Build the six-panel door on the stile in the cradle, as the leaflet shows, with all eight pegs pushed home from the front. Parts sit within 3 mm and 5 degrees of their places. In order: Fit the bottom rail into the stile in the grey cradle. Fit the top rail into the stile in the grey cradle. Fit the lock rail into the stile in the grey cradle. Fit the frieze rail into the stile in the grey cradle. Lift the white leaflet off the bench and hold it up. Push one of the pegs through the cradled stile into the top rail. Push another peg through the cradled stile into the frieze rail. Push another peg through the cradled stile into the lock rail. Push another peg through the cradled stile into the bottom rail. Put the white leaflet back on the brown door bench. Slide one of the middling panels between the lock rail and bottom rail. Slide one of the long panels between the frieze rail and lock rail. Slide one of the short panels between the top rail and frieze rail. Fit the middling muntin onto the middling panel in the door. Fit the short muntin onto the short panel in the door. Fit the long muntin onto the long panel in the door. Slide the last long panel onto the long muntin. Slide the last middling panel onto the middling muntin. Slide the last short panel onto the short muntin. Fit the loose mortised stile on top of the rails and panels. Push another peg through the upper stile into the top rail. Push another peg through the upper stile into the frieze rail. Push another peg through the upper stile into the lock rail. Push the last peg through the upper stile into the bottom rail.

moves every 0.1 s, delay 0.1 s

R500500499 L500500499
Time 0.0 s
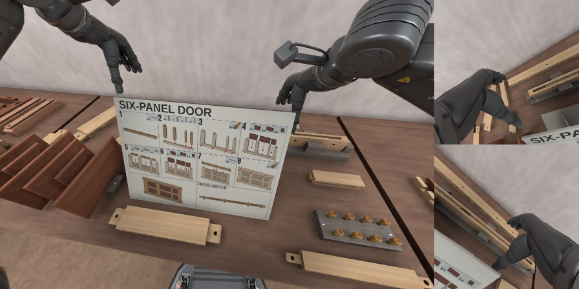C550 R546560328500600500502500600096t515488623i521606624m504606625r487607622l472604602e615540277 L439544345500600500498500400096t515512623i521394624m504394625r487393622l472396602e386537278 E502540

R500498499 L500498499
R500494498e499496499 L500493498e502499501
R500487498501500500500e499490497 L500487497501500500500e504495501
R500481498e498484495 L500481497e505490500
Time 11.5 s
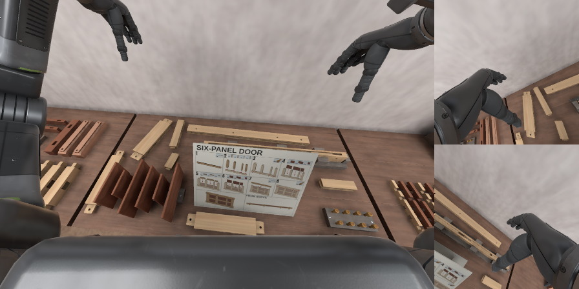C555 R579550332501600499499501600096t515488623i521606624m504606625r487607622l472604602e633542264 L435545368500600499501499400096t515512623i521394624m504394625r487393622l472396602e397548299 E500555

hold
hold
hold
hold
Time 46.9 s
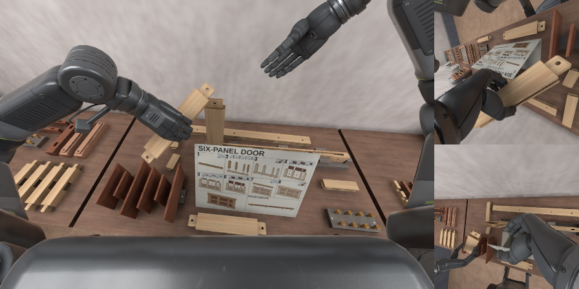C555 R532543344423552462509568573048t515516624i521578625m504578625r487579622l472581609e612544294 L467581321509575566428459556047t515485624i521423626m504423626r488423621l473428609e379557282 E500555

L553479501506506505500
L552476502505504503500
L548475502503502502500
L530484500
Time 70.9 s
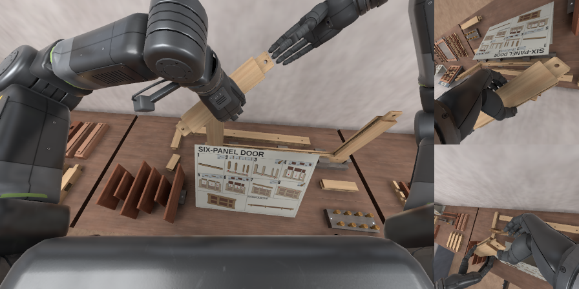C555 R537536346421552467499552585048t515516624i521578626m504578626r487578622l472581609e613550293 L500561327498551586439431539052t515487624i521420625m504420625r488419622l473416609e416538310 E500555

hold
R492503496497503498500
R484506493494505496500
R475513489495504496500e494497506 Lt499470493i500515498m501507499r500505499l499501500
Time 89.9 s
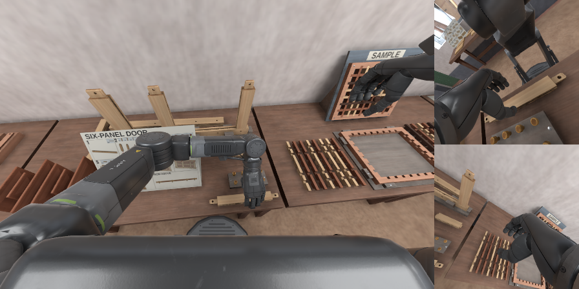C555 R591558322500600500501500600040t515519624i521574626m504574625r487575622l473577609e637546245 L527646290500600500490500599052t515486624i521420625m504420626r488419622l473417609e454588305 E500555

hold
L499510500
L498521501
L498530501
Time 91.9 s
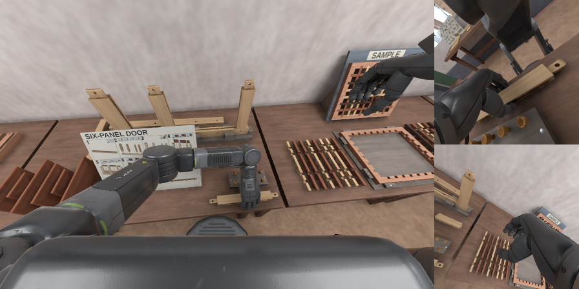C555 R591558322500600500501500600040t515519624i521574626m504574625r487575622l473577609e637546246 L527662291500600500490500599034t515479625i521429625m504430626r488430622l473427609e456597299 E500555

Lt500495500i500505500m500506500l500505500
Lt500495499i500502499m500502499l500506500
Lt501484496i500507498m500503498r500501500
Lt502474492i500511497m500506497r500502500l500502500
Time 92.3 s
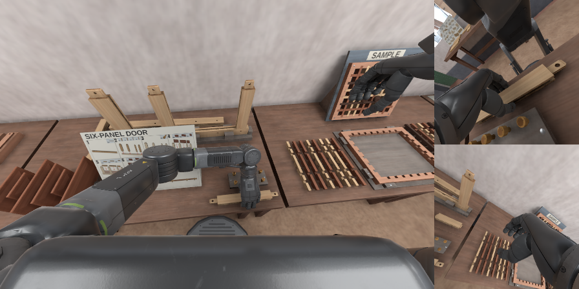C555 R591558322500600500501500600040t515519624i521574626m504574625r487575622l473577609e637546246 L527662291500600500490500599030t515477625i521432625m504433626r488428621l473433609e456597299 E500555

Lt502472490i500514496m500507497r500503500l500502500
Lt501473491i499516495m500509497r500503500
hold
Lr500503499l501503499
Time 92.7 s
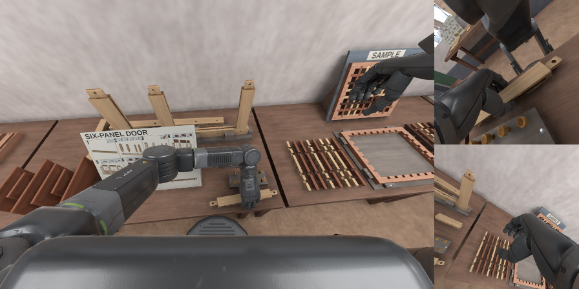C555 R591558322500600500501500600040t515519624i521574626m504574625r487575622l473577609e637546246 L527662291500600500490500599026t517474624i520432625m504433625r487431621l472434609e456597299 E500555

hold
hold
R485505513497502505500t500496500i500504499m500504500r501504499l500504500 L499487500
R473509526493505511500 L499473500
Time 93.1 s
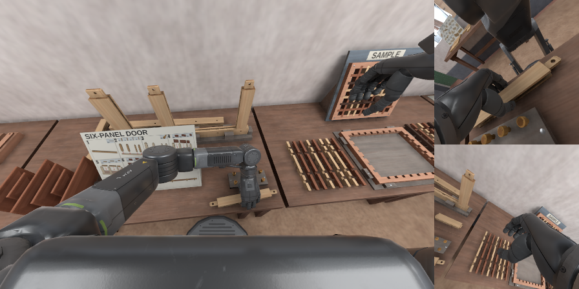C555 R591558323500600500501500600040t515519624i521574626m504575625r487575622l473577609e637546246 L527662291500600500490500599026t517474624i520432625m504433625r487432621l473435609e456597299 E500555

R469510532491507514500e490502545 L498460502501498499500e497493507
R473508530490507514500r500501500e489501538 L497455504503496497500e483483513
R476506528489507514500 L493456508507492495500t499474491l500500501
R477507527489507514500 L489463514511489493500
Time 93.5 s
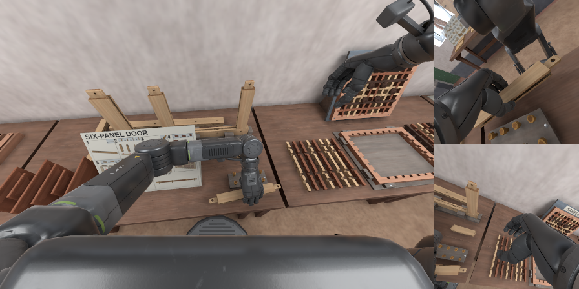C555 R578562334480597487509515599048t515516624i522578625m504578625r488578621l473580609e633547262 L527645292503600503486497599026t517474624i520432625m504433625r487432621l473436609e452593302 E500555

R477507526488507513500 L487471519512487492500
R476507525487506513500 L486475520512487492500t499474491l500502499
R476507524487506511500 L486478520511487492500
R475508523486507511500 L485479520512487492500
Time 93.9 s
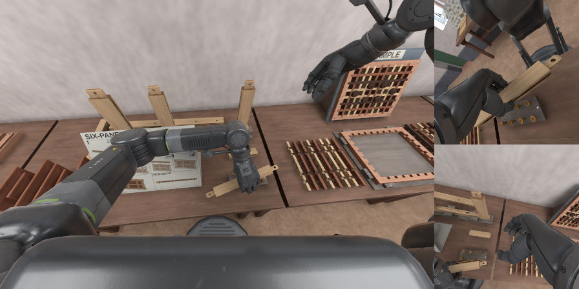C555 R570563343463589475513532594048t515516624i522578625m504578625r488579621l473580609e627549276 L523634299510598519470485594026t516474624i520432625m504433625r487431621l473435609e438587306 E500555

R473508521485507510500 L485479521512487492500
R471509520484507509500 L485479521512487491500
R469511518484507507500 L485478521512488491500
R467513515484507506500 L484477521512488491500
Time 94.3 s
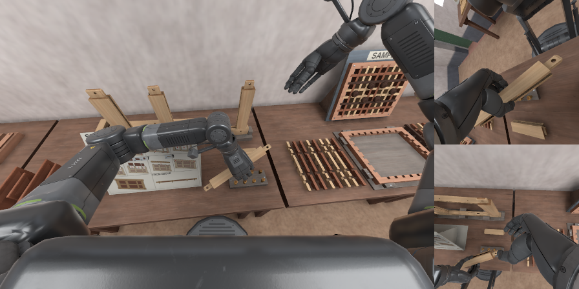C555 R557567353446574459516556581048t515516624i522578625m504578625r488579621l473580609e617550289 L516624310516590540449473581026t516474624i520432625m504433625r487431621l473436609e425584305 E500555

R464517507484507505500e477503522 L484475521511488491500
R463521499485506504500 L484473522511487491500
R467524490491504503500 L483469525511488491500
R473522485497502501500 L484468525510489492500
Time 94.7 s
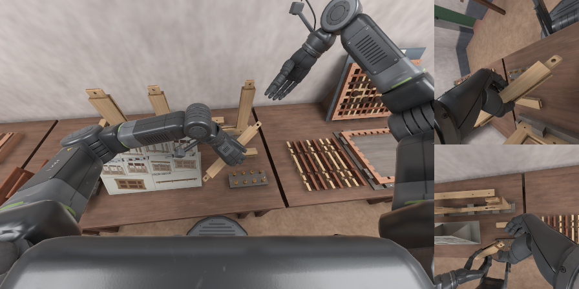C555 R542573355438560449518574565048t515516624i522578625m504578625r488579621l473580609e608552298 L510613320518580557432469566026t516474624i520432625m504433625r487431621l473436609e414581302 E500555

R485514487 L489478517507493495500
hold
hold
R500500499
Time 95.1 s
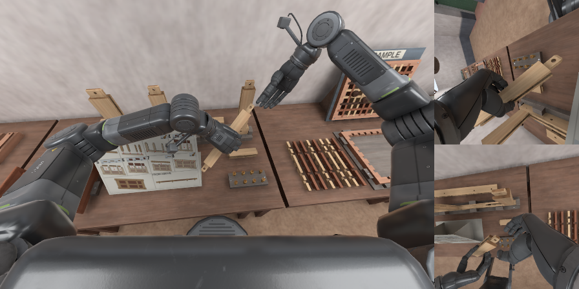C555 R537578351437559450518574564048t515516624i522578625m504578625r488579621l473580609e608556298 L506605326518574564425468558026t516474624i520432625m504433625r487431621l473437609e408578301 E500555

hold
Lt498474492l500499500
hold
hold
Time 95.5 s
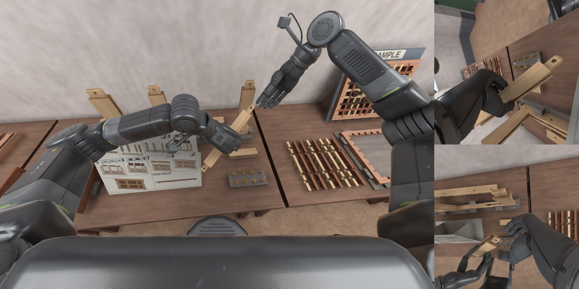C555 R537578351437559450518574564048t515516624i522578625m504578625r488579621l473580609e608556298 L507605326518574564425468558026t515474624i520432625m504433625r487431621l473436609e408578301 E500555

hold
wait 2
R500501499 L500500498
Lt501474491i501515496
hold
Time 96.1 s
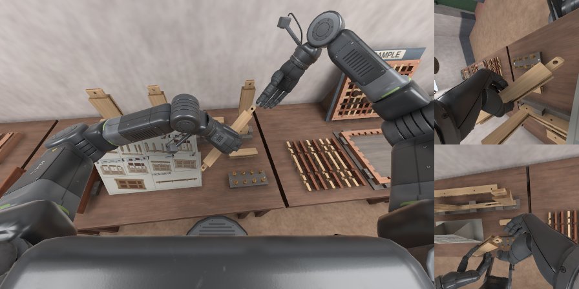C555 R537578351437559450518574564048t515516624i522578625m504578625r488579621l473580609e608556298 L507605326518575564425468558026t514474624i520433625m504433625r487430621l472435609e408578301 E500555

hold
R495508500498497502500
R489515500496494504500
R482521492
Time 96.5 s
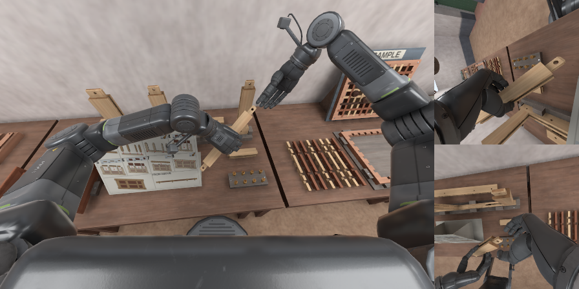C555 R537578351437559449518574564048t515516624i522578625m504578625r488579621l473580609e607556298 L507605326518575564425468558026t514474624i521433625m504433625r487430621l473435609e408578301 E500555

R477521483499498502500
R478520480
R482515483
R488510489
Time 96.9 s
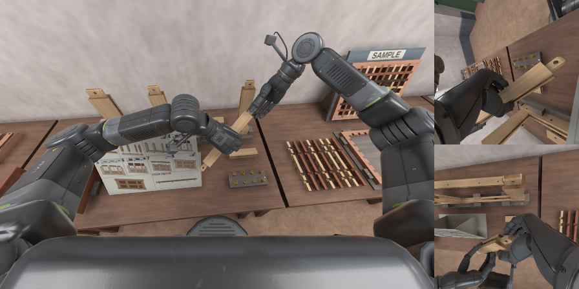C555 R529587346438554444511577562048t515516624i522578625m504578625r488579621l473580609e606562299 L507605326518575564425468558026t514474624i521433625m504433625r487430621l473435609e408578301 E500555

R493506494
Lt502474491l499500500
R499501498
Rt500503500i499498500m500497500r500497500l500498500
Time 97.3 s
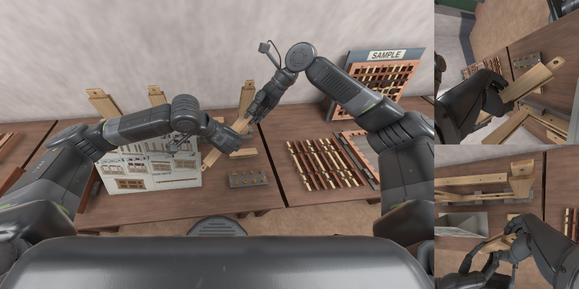C555 R525590343438554444511577562048t515516624i522578625m504578625r488579621l473580609e606564298 L507605326518575564425468558026t514474624i521433625m504433625r487430621l473435609e408578301 E500555

Rt500505500i499495500m500495500r500495500l500496500
Rt500505500m500495500l500496500
Rt500505500i500496500m500495500r500495500l500496500
Rt500504500i500496500m500495500r500495500l500496500
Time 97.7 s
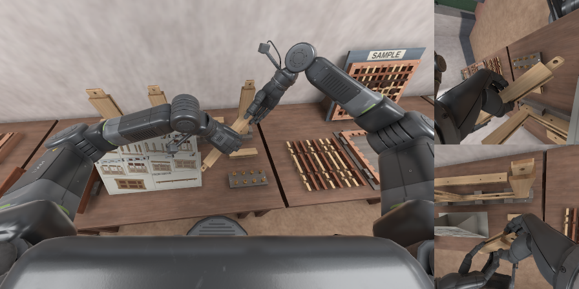C555 R525590343438554444511577562040t515520624i521574625m504574625r488574621l473577609e606564298 L507605326518575564425468558026t515474624i521433625m504433625r487430621l472435609e408578301 E500555

R500500499t500504500i500496501m500495500r500496500l500496500
Rt500504500i500496501m500495500r500496500l500496500
Rt500505500i500495500m500495500r500496500l500495500
Rt500505500i500493500m500495500r500496500l500495500
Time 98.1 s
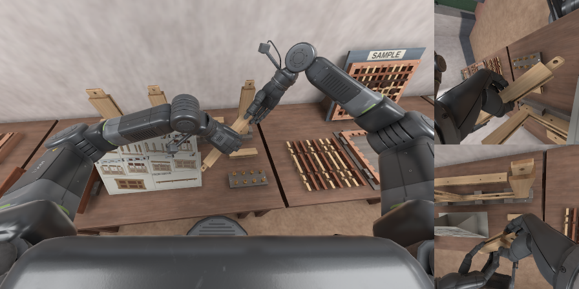C555 R525590343438554444511577562031t515524625i521570626m504569625r488570621l473573609e606564298 L507605326518575564425468558026t515474624i521433625m504433625r487430621l472435609e408578301 E500555

Rt500501500i500493500m500500499r500496500l500495500 Lt502474492l501501500
Rt501506499i500497499m500498499r500494500l500493500
Rt502517495i500493497m500495498
Rt503527490i500488495m500492497
